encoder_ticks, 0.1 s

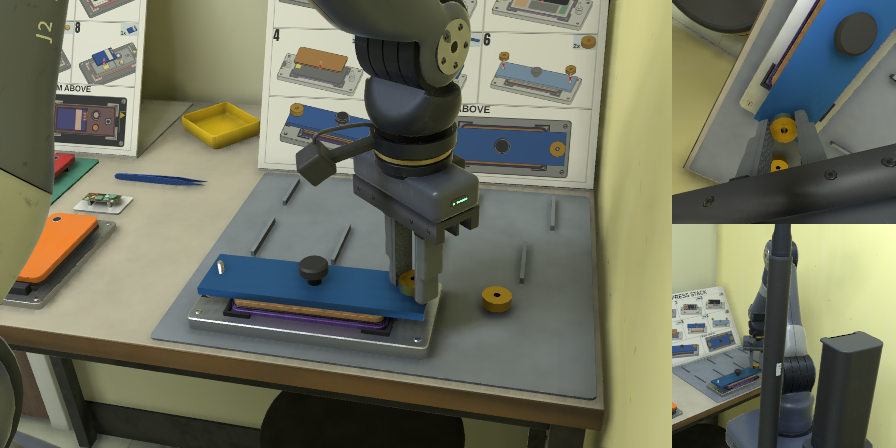R joints 14 37 98 0 45 12, 459 -103 51, 0 0 -100, 45 89 0, 25. Torso joints 521. Base. Camera -53 -324 458, 73 43 -53, 47 -88 -6
2213,2466,3164,2048,2560,2186,25,521,0,0,2048

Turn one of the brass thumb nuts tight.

2211,2467,3162,2044,2557,2487,0,521,0,0,2048
